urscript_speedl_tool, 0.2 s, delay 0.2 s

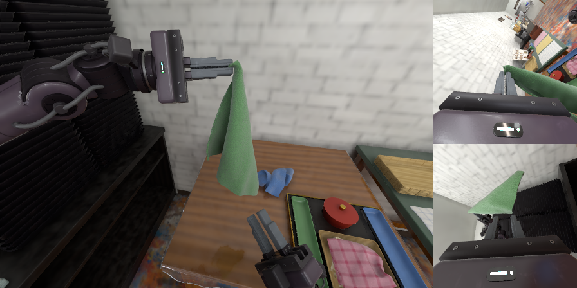R 89 344 201, -45 -40 80, -45 87 18, 26. L 17 71 329, 99 -2 10, 6 91 -41, 2. Base. Head 12 36. Camera 1285, 0 59 81, 100 0 0

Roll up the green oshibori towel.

speedl(in_tool([-0.020, 0.000, 0.014, 0.24, 0.04, 0.64]), a=5) # right
rq_move(196) # right
speedl(in_tool([0.020, -0.004, 0.032, 0.13, -0.29, 0.00]), a=5) # left
rq_move(246) # left
set_base([0.000, 0.000, 0.00])
set_head([0.00, 0.00])
